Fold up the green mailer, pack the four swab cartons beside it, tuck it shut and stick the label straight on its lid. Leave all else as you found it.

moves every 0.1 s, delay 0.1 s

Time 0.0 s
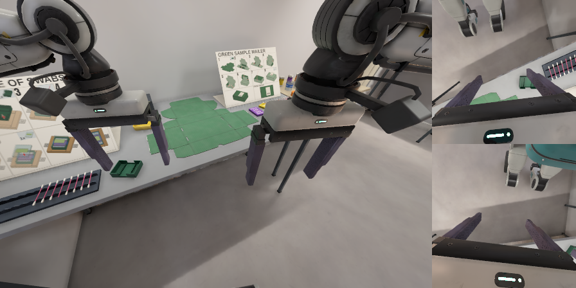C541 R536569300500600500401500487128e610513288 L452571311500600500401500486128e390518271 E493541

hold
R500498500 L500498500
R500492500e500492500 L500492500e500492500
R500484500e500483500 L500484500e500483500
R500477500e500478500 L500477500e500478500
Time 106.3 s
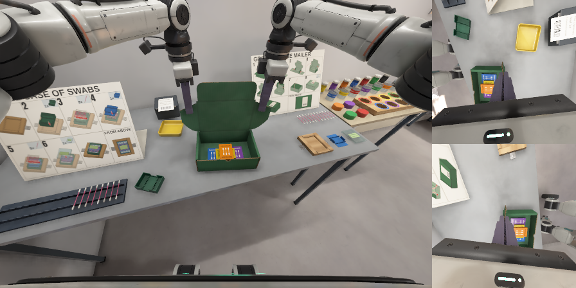C548 R543580365500600501477500403002e581521300 L476580361500600501466499594002e431516300 E500548

R496500491500533500500 L504500492501468500500e495493497
R495500491501533500500e509494496 L505500492502467500500e495491496
R495500491501532501500e508493496 L506500492502467499500e496492497
R494501491502532501500 L507501492502468499500e497492497
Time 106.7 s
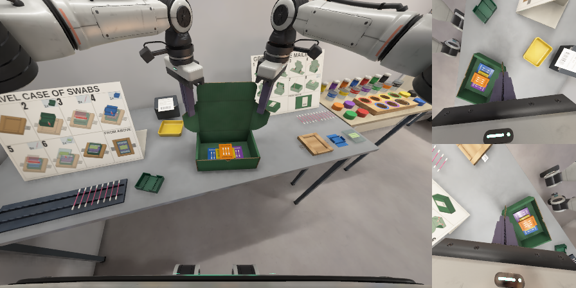C548 R541580361500600504430502429002e585519298 L478580357500600503422498562002e429512299 E500548

R493501491502533501500 L508501493503468499500e497492496
R492501491503532502500 L508501493504468498500e496491496
R492502491505531503500 L509502493505468498500e495490494
R492502491506530504500 L509502492507470497500e495488494
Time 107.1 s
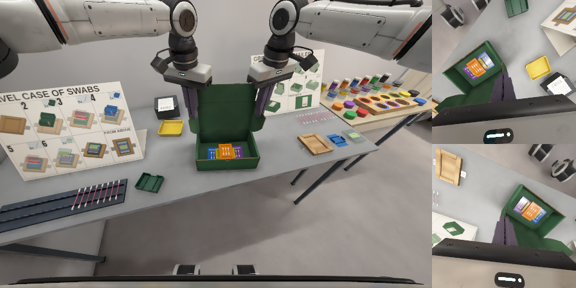C548 R538581357500600510407503464002e590516296 L481581354499600509403497525002e427508297 E500548

R492503491507528505500 L508503492508472497500
R493504491508524505500 L508504492509476496500
R496505490511516504500 L506505490512484497500
R498508488514508503500 L504507488515492499500
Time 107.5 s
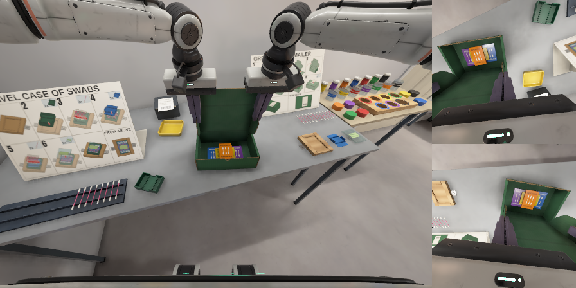C548 R536582353499597524400499498002e597515292 L484582350498597524401501490002e424503294 E500548

R500511485519503502500 L502511485520497501500
R501515482523501501500 L502514483524499502500e503478488
R501518482525499501500 L501517482525501502500e514481492
R502521483525498500500 L500520483525501503500e526492501
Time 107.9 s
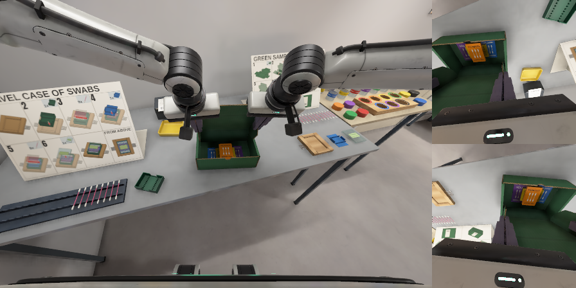C548 R536588347497583556400497500002e608517286 L485589343496583555401503489002e424495289 E500548

R501523485525499500500 L500522485525501503500e534508511
R501524488526499500500 L500523488526501503500e534532523
R501524491525499499500 L500524491526501503500e529556531
R501524493524499499518 L501523494525501503518e526570529
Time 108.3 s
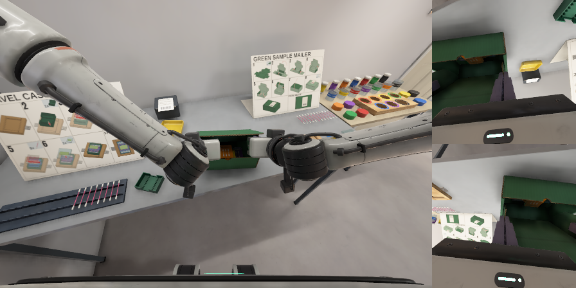C548 R537598341495555584400498496002e608531288 L484598338495555583400502493002e438507298 E500548

R500516496516499500500 L502515496517500501500e518552517
R499506498506500500500
hold
hold
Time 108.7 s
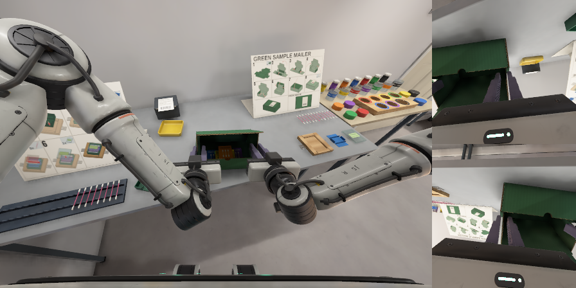C548 R536602339495541591400498495020e605539291 L485602336494542591400502493020e443521302 E500548

hold
R501500501499500500500 L499500500
R502499494489500499500 L499500493489500501500e477496499
R502498485476499497500 L499498485476501501500e457485494
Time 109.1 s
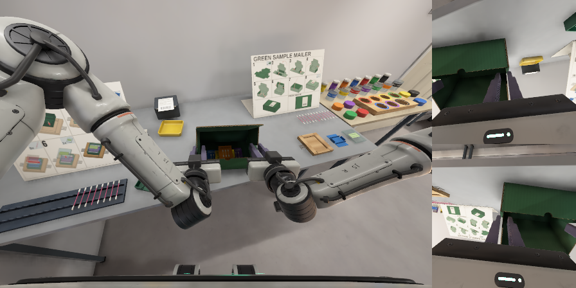C548 R537602338495548588400499495020e606537290 L485602335494548588400500493020e439520302 E500548

R501495477469499497500 L500495478469501499500
R501493472468500498500 L501493474468501498500
R491480470475500499500e498463493 L488493481474501493500
R479465471484499500525e485464500 L471494492481501486500
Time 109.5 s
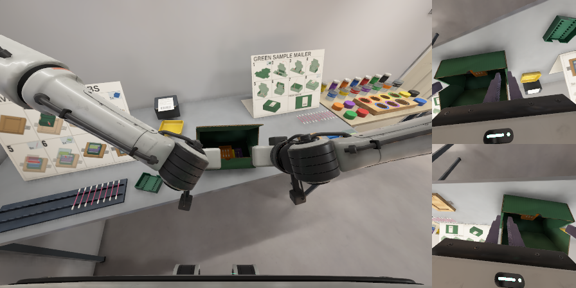C548 R534595326496581558400499494020e609520285 L481599326501582557400505494020e417511296 E500548

R474458477494499499500e479467504 L461496507485502482500
R476459485501500499500e477471505 L461496521486503482520
R477461490505501500500e476473505 L473498536486503484500
R476461494506501500500e475474504 L488500548487504486540
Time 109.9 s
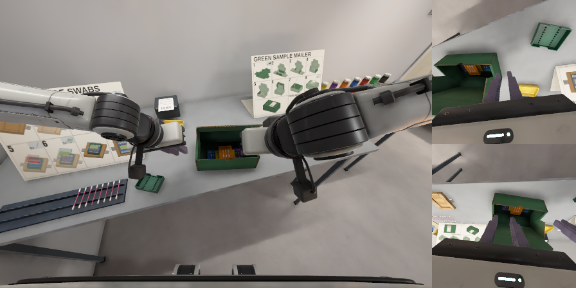C548 R525579320496581559400500494045e601507287 L468598334522589540404527494020e387517279 E500548

R475462500506500500500e474476502 L502504557489504488500
R473464507505500500500e475479501 L512507561492504490500
R476472510504500501500e478485501 L523510560497508491500
R482481510504500501500 L532511556501512491500
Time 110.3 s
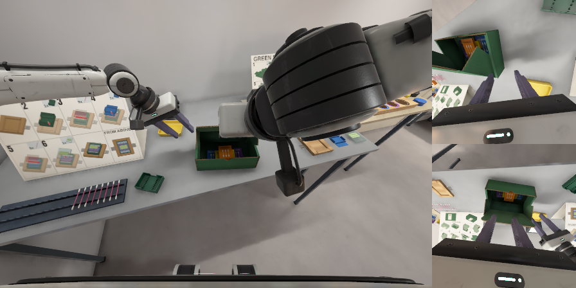C548 R514564321497576565400500495045e590498287 L473600360540588526409542498060e396526288 E500548

R490489507 L525509536503510494500
R496496503 L511505513
hold
hold
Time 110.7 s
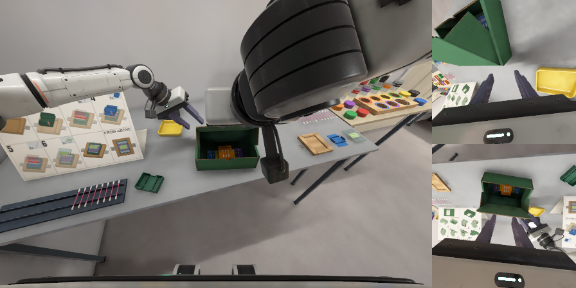C548 R511561323496574567400500495045e587497287 L479602370547585524412547506060e403532294 E500548

hold
hold
hold
R500500501
hold
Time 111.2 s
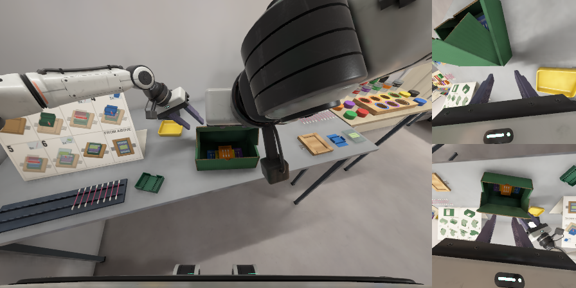C548 R512561323496574567400500495045e587497287 L479602369547585525412547506060e402532294 E500548

hold
hold
R500507503502499500500 L522511504499502496500
R499513507504499500500 L543523508499503493500
R500515510 L549529507500502493500
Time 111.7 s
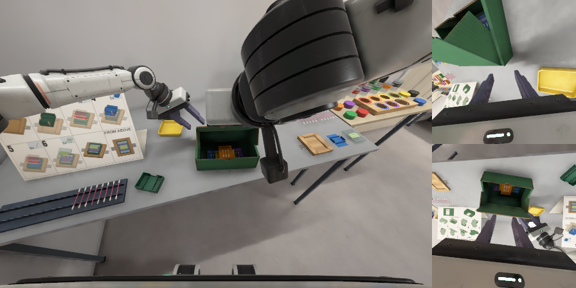C548 R512563324496573568400500494045e587498289 L485606371551583523414550508060e409538297 E500548

R500511509 L544525504501501494500e528519510
R500508507 L530517499
R499508506 L516509495
R500514497 L506504495
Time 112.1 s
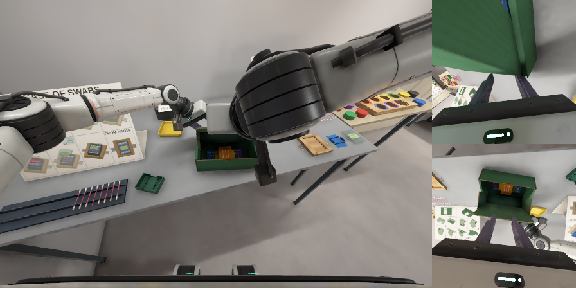C548 R511569328496572569400500494045e586501291 L501616371556580522417556509060e417544300 E500548

R500518489 L501501497
R501520488
R500521492 L500501497
R500521498499500499500e494509505
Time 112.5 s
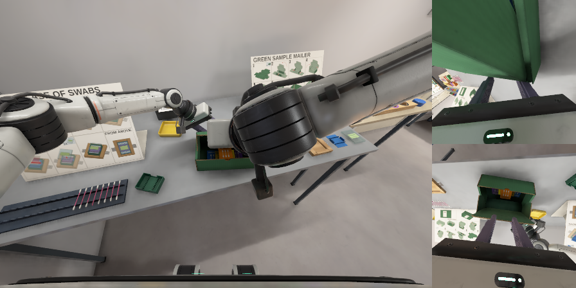C548 R511575324496572570400500494045e584504293 L502616371556579523417556509060e416544300 E500548

R500521504498500499500e497509504 L501501495
R500522507496500500500e499510504 L503502494
R500524508495501500500
R500525507495501499500
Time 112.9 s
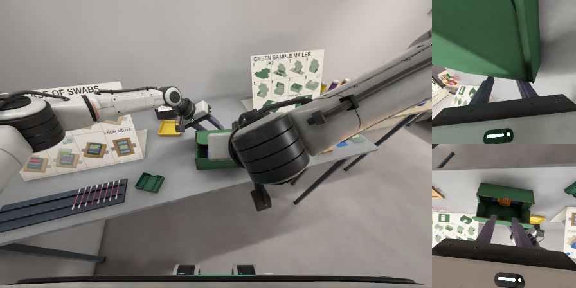C548 R511583323495574567400500493045e583507295 L501615371556579524417556509059e416543300 E500548

R500523507496501499500
R500520509496500500500
R500519509494500500500 L501504497
R501517508490501499500
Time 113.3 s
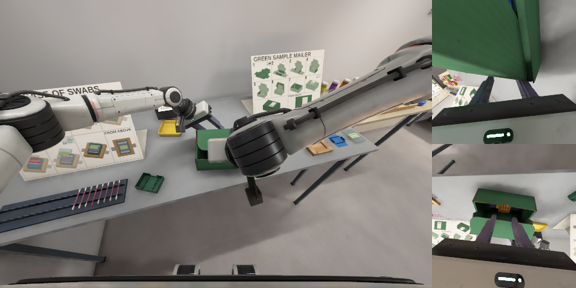C548 R511593326496580560400500493045e583513297 L502615371556579523418556509060e416543300 E500548

R500516508486501499500
R500515508483500499500 L501503497
R501513509480500499500
R501512507479501499500
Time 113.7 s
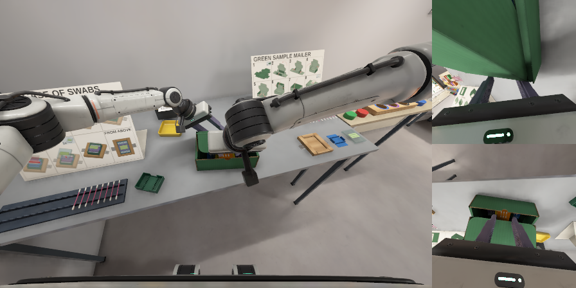C548 R511599329497590542400500493045e585517298 L502615371556579523418556509060e416543300 E500548

R499511505481500499500e494508504
R499507503488500499500
R499502501
hold
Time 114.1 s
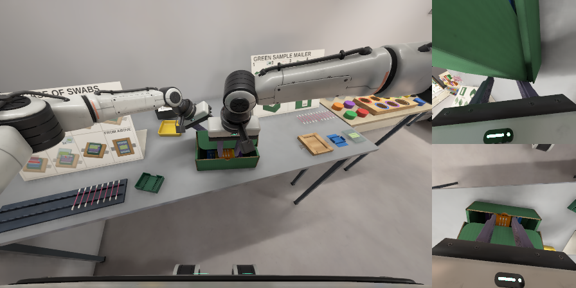C548 R511602330499598520400500494045e583519299 L502615370556579523418556509060e416543300 E500548

hold
hold
R500505499492499500500
R501511497484499499500
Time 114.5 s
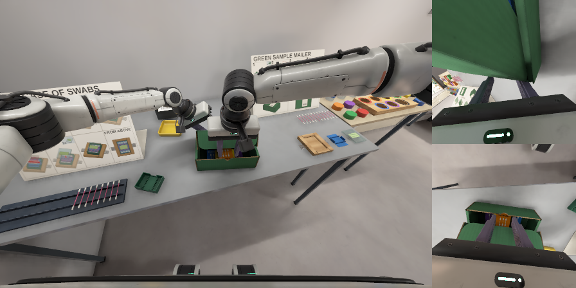C548 R511603330499599516400500493045e582520300 L502615370556579523418556509060e416543300 E500548

R501515498485500499500
R500515499490500499500 L499498499499500500460
R500509499 L490478499496500501460
R500507499499500500500 L481456499493500501460e491476498
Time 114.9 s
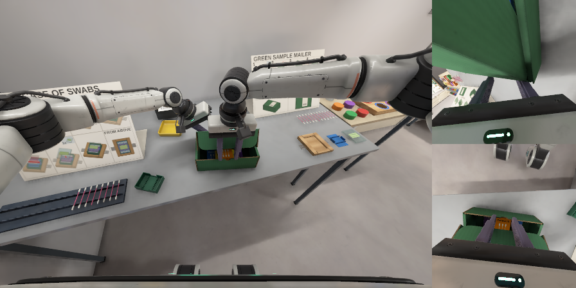C548 R511607330500600500400500493045e579525301 L501614370556580522417556508060e415542300 E500548

L478445494492500501500e489468496
L481445486492500501500
L486450475491500502460
L491456465491500502500
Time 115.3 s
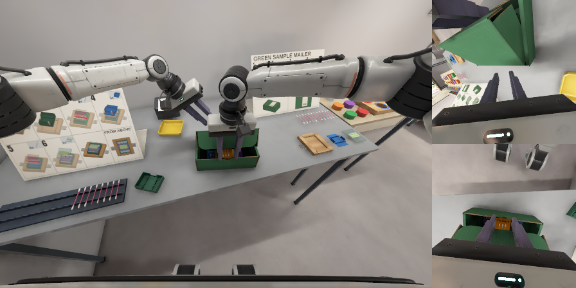C548 R511606330500600501400500493045e579525301 L493590366555583514417555501020e409528297 E500548

L497473453491500501500e480479487
L502490449492500501500e480485487
L503507462494500501500
L502518480
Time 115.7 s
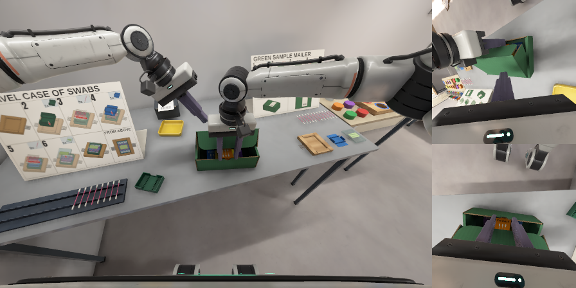C548 R511607330500600501400500493045e579525302 L492582346553585505415553495000e401522292 E500548

L501520490
R500507500500500500500 L500519491
R500507500503500500500 L500519492
R500507500507500500500 L500519493
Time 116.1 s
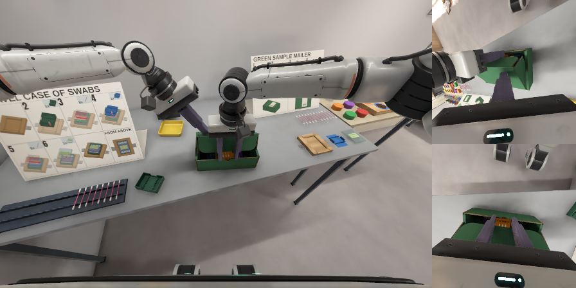C547 R511607330500600503400500493045e580525301 L492589341553585503416553494000e399525291 E500548

R501507500511500501500 L500517494
R501506499512500501500 L500516495
R501502497509500500500 L500513497
R501496494506500500500 L500512498
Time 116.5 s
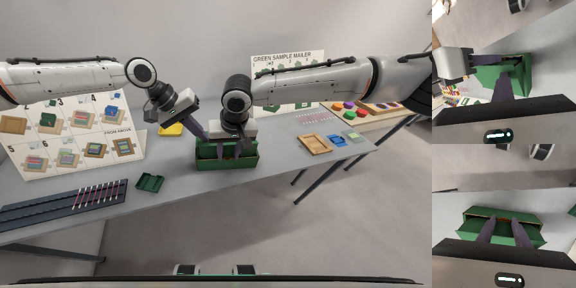C547 R511607329499599517400500493045e583522300 L493594338553585503415553494000e398528291 E500548

R501487489e505487495 L500514497500500500500e500501501
R504480483e508483493 L500514496
R515480488499500500500 L500514497
R527483497498500500500 L500516497
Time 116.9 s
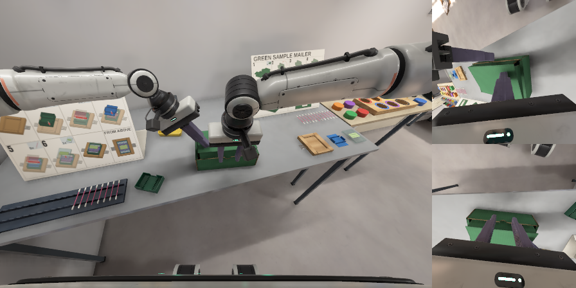C548 R513600323499598521400500492045e587516297 L493599337553584504416554494000e398529291 E500548

R534484501497500500500 L500517498
R535484500496500499500 L500516499
R534484501496500499500 L500512499
R531486501 L500507499
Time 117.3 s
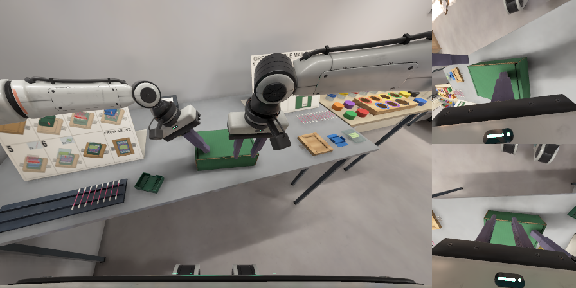C548 R527593323499599516400500492045e600515290 L493606336553585504416553494000e398531291 E500548

R519492501498500500500 L500506499
R506498501
hold
hold
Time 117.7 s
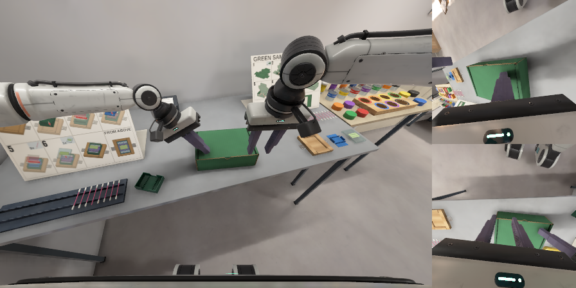C548 R534590324499599514400500492045e604516288 L493606336554584504416554495000e398532291 E500548

R500500500
hold
L498497501499500501530
L496483504
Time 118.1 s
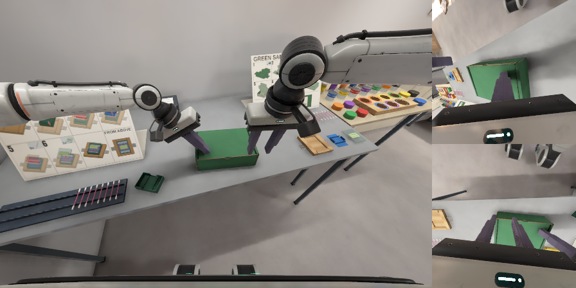C548 R534590324499599514400500492045e604515287 L492605336553585503415553494000e398531291 E500548

L492472512503502505500
L486473519508507514500e517470506
L482482524511510521500e525469509
L479490527512511524500e529474510
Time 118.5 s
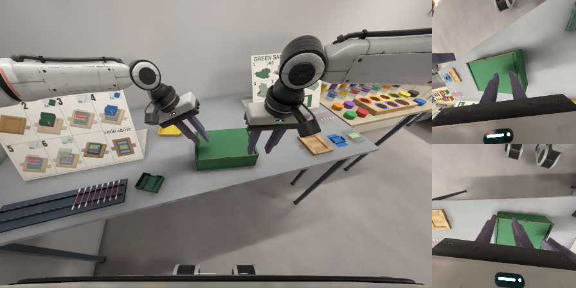C548 R534590324499599514400500492045e604515287 L487595344537592508407537506030e403522293 E500548

L477495528512512525500e530479509
L476495529512512525500e530480507
L477496529513511525500
L477496529513511524500
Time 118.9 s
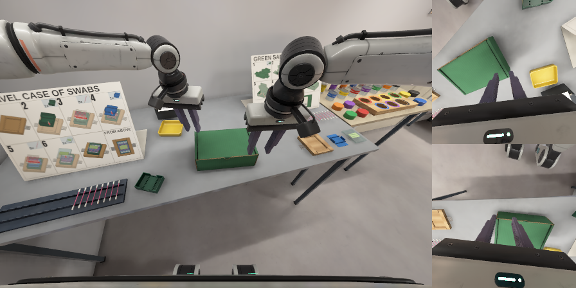C548 R534590324499599514400500492045e604515287 L476593356504598522404498527030e416513296 E500548

L477496529513511524500
L477496529513511524500
L477496529512512524500e525492503
L477496529512512524500
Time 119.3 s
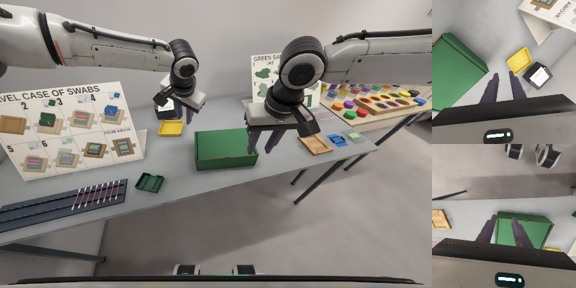C548 R534590324499599514400500492045e604515287 L465591370472586543420454540030e426510297 E500548

L477495529513511524500e517502504
L477496528513511524500e508515507
L477497529513512524500e500524508
L477497529513512524500e498525507
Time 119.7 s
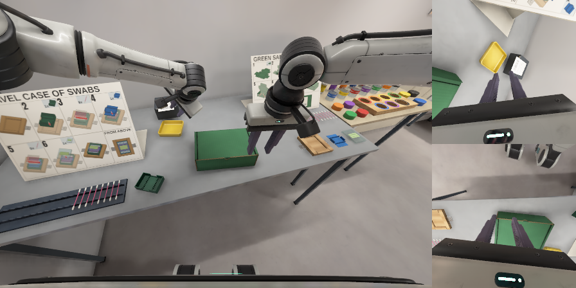C548 R534590324499599514400500492045e604515287 L456589381456565561446426540030e430515300 E500548

Re499496499 L477497528513512524500e496526506
L478497528513512524500e492531506
L480497525511510521500e490529504
L484498520509508517500e491524502
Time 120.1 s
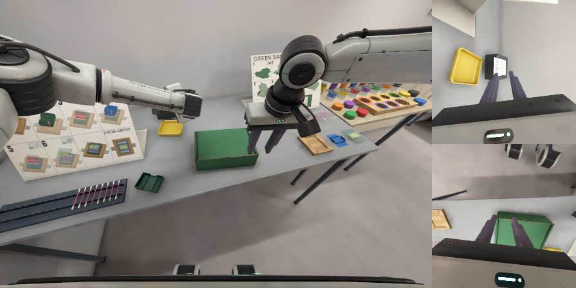C548 R534590324499599514400500492045e604514287 L446588393450536578482407531030e428526302 E500548

L490498512506505511500e493514500
Le498505500
L499499501501501501500
hold
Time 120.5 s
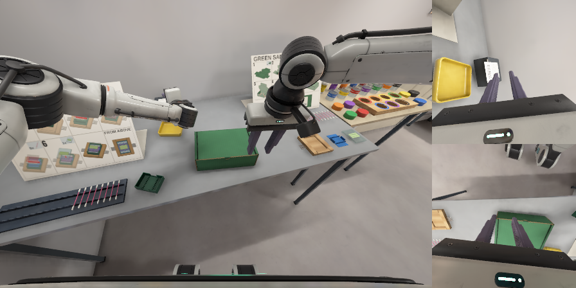C548 R534590324499599514400500492045e604514287 L444587396450527583493404527030e426530302 E500548

hold
L499514501e498516501
L498527502500499499500e498529502
L496533503e503527501
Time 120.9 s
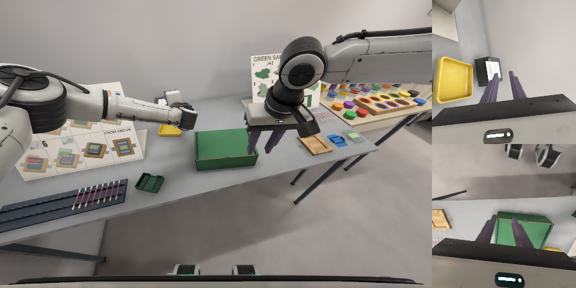C548 R534590324499599514400500492045e604514287 L443593397450527582492404527030e426537303 E500548

L496530505
L493523512
L490518518e503523499
L490512518e502520499
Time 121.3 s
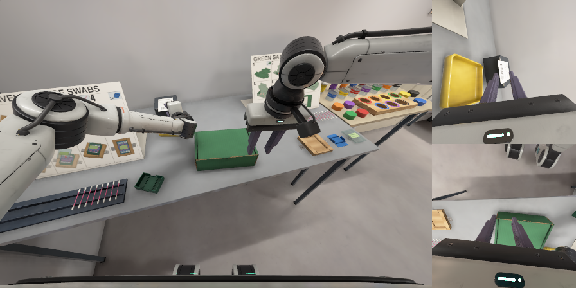C548 R534590324499599514400500492045e604514287 L439605403450527582492404527030e428546303 E500548

L491508513
L496503507
hold
hold
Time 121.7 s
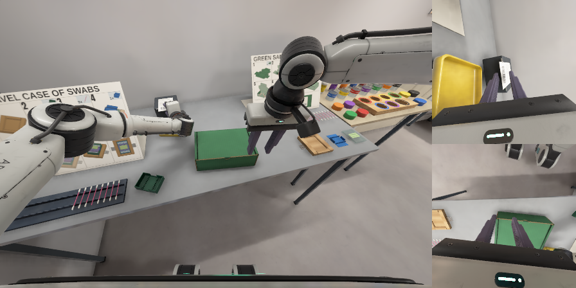C548 R534590324499599514400500492045e604514287 L438606406450527582492404527030e428549302 E500548

L500500500500500500470
hold
hold
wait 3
L500504499
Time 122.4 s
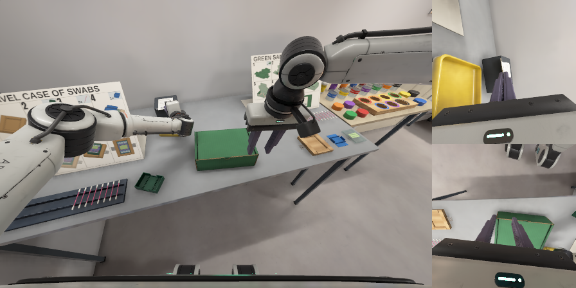C548 R534590324499599514400500492045e604514287 L438605406450526582492404526000e428549303 E500548

hold
hold
L500498499
L500491499
